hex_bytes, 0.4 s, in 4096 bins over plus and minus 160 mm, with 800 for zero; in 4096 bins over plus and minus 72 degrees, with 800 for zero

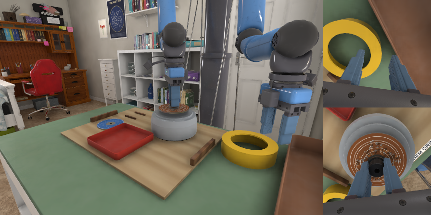R 41 170 594, 0 100 0, -15 0 99, 26. L 283 203 393, 0 100 0, 19 0 -98, 46. Base. Camera 295, -1 31 95, 100 2 0

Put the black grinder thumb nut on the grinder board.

8007FC7F17FD7F42AFFFF800800800800800800820800800800
